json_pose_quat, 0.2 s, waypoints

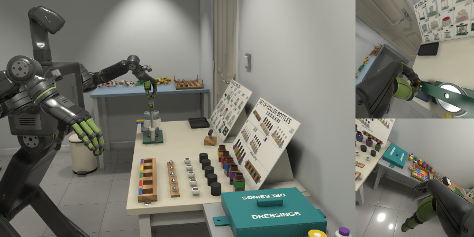R 363 -425 313, -1 0 -100, 100 0 -1, 96, tips 15 -12 123, 21 106 124, 4 106 125, -13 107 122, -28 104 102. L 269 585 224, -1 -1 -100, -51 -86 1, 8, tips 16 -34 124, 23 -56 125, 6 -59 125, -10 -43 56, -22 -41 51. Base. Camera 759 -1119 597, -19 94 -28, 98 19 -3
{"right": {"position": [0.363, -0.425, 0.313], "rotation": [0.003, -0.707, -0.707, 0.001], "gripper": 0.096, "thumb": [0.015, -0.012, 0.123], "index": [0.021, 0.106, 0.124], "middle": [0.004, 0.106, 0.125], "ring": [-0.013, 0.107, 0.122], "little": [-0.028, 0.104, 0.102]}, "left": {"position": [0.269, 0.585, 0.224], "rotation": [0.005, 0.965, -0.263, -0.003], "gripper": 0.008, "thumb": [0.016, -0.034, 0.124], "index": [0.023, -0.056, 0.125], "middle": [0.006, -0.059, 0.125], "ring": [-0.010, -0.043, 0.056], "little": [-0.022, -0.041, 0.051]}, "base": [0.000, 0.000, 0.000]}

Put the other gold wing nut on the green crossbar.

{"right": {"rotation": [0.004, -0.707, -0.707, 0.001]}, "left": {"position": [0.270, 0.582, 0.223], "gripper": 0.000, "thumb": [0.015, -0.046, 0.120], "index": [0.023, -0.052, 0.124], "middle": [0.005, -0.049, 0.121], "ring": [-0.010, -0.044, 0.056], "little": [-0.021, -0.041, 0.051]}}
